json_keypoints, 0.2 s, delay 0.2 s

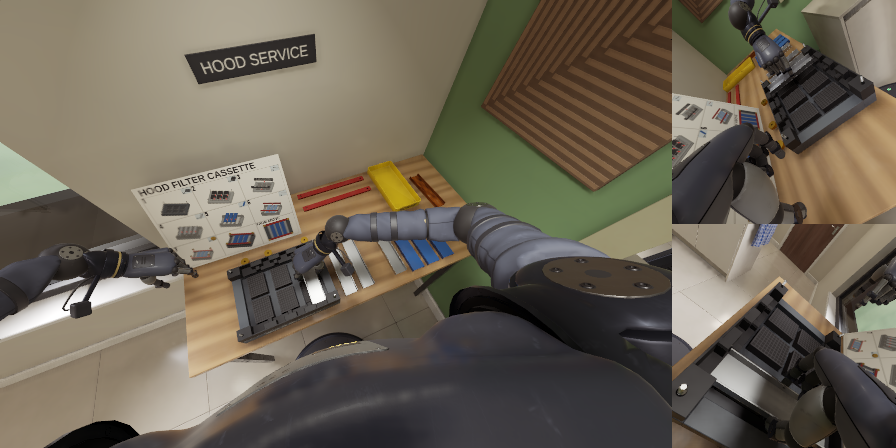R 374 -16 55, 2 0 -100, -8 100 0, 25, tips 15 20 124, 15 74 125, 7 45 63, -10 42 56, -22 42 51. L 438 329 137, 0 0 -100, -7 100 0, 40, tips 15 -9 124, 15 -84 126, 6 -44 74, -10 -40 66, -21 -39 60. Base. Head -18 58. Camera 116 -21 748, 50 -16 -85, -31 -95 0
{"right": {"points": [371.7, -16.6, 175.4, 375.8, -38.6, 55.4, 372.1, 5.9, 55.4], "thumb": [15.3, 19.7, 124.1], "index": [14.9, 73.9, 125.0], "middle": [6.5, 44.9, 62.6], "ring": [-10.5, 42.5, 56.0], "little": [-21.8, 41.5, 50.9]}, "left": {"points": [438.2, 329.3, 257.1, 436.2, 359.0, 137.1, 440.6, 299.5, 137.1], "thumb": [15.1, -9.2, 124.3], "index": [14.8, -84.0, 125.7], "middle": [6.2, -43.7, 73.8], "ring": [-9.6, -40.0, 66.2], "little": [-21.0, -39.0, 59.6]}, "base": [0.0, 0.0, 0.000], "head": [-0.315, 1.013]}

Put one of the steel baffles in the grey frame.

{"right": {"points": [370.9, -16.4, 173.7, 375.4, -40.1, 53.7, 371.4, 8.2, 53.8], "thumb": [15.2, 17.2, 124.1], "index": [15.0, 76.5, 125.0], "middle": [6.6, 44.9, 62.5], "ring": [-10.2, 42.4, 56.1], "little": [-21.0, 40.7, 51.5]}, "left": {"points": [438.1, 329.1, 257.2, 436.1, 358.7, 137.2, 440.5, 299.4, 137.2], "thumb": [15.0, -8.9, 124.3], "index": [14.8, -84.2, 125.7], "middle": [6.3, -43.5, 73.4], "ring": [-9.7, -40.0, 65.8], "little": [-21.0, -38.6, 60.0]}, "head": [-0.318, 1.011]}
